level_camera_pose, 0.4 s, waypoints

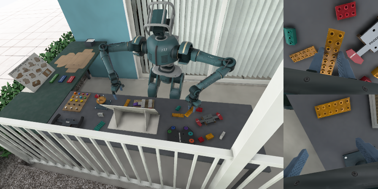R -353 1037 1058, 0 100 0, -33 0 -94, 110. L 268 1042 811, 0 100 0, 69 0 -73, 31. Base. Camera 1129, -9 71 70, 99 13 0
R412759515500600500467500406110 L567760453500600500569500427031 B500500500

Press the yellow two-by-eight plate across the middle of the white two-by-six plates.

R412759514 L531761468499600500542501409000
